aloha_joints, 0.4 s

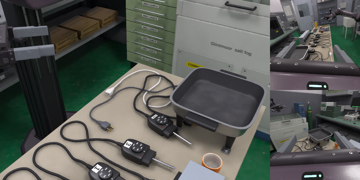R joints -15 61 38 100 -57 44 -134, 496 -363 340, 58 81 -7, 82 -57 8, 110. L joints 11 82 -6 98 -34 66 -133, 492 280 361, 20 -98 -7, -95 -18 -25, 110. Torso joints 774. Camera 953 -701 607, -44 66 -60, 83 55 0
[0.193, 1.426, -0.106, 1.708, -0.588, 1.151, -2.318, 1.00, -0.266, 1.065, 0.661, 1.748, -1.003, 0.770, -2.343, 1.00, 0.774]

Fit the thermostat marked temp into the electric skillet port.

[0.190, 1.427, -0.102, 1.709, -0.588, 1.152, -2.316, 1.00, -0.260, 1.040, 0.633, 1.790, -0.974, 0.692, -2.308, 1.00, 0.774]
